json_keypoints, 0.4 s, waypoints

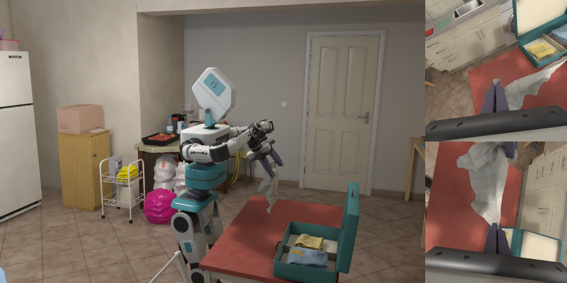R 457 -57 303, 45 23 -86, 88 7 47, 2. L 448 161 311, 66 1 -75, -17 -97 -17, 3. Base. Camera 975 -1963 895, -41 89 -21, 91 42 0
{"right": {"points": [403.2, -84.6, 407.0, 447.4, -57.9, 298.1, 466.5, -56.3, 308.5]}, "left": {"points": [368.9, 159.0, 401.4, 445.7, 149.4, 309.0, 449.7, 171.7, 312.9]}, "base": [0.0, 0.0, 0.000]}

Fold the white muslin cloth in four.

{"right": {"points": [402.3, -86.1, 405.8, 447.2, -60.9, 297.0, 464.8, -59.5, 306.4]}, "left": {"points": [366.7, 164.3, 399.5, 439.2, 154.9, 303.7, 446.9, 172.3, 310.0]}}
